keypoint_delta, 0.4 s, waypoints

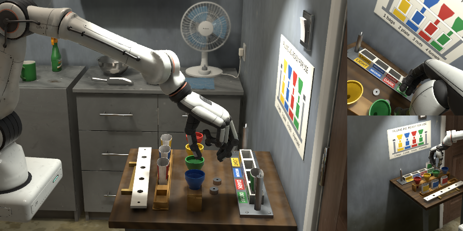R 105 560 1182, 2 100 -1, 100 -2 -2, 42, tips 22 35 176, 33 98 178, 9 98 178, -14 57 94, -30 56 84. Base. Camera 694, 0 35 94, 100 -1 0

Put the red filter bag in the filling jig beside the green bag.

R411502526491499502500501501t500500500r500500500l500500500 B500500500
